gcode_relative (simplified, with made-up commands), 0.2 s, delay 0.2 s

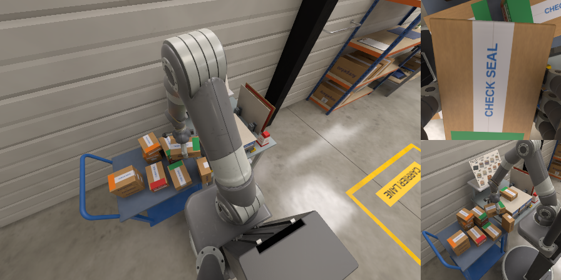R 487 77 261, -1 0 -100, 96 -28 0, 109, tips 0 -69 176, 30 63 179, 0 63 178, -30 63 178. Base. Camera 5 127 1002, 51 -24 -82, -42 -91 0

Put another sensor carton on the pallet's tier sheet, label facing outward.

G91 G1 X14.8 Y-24.3 Z0.0 A0.0 B0.1 C16.9 S94.3
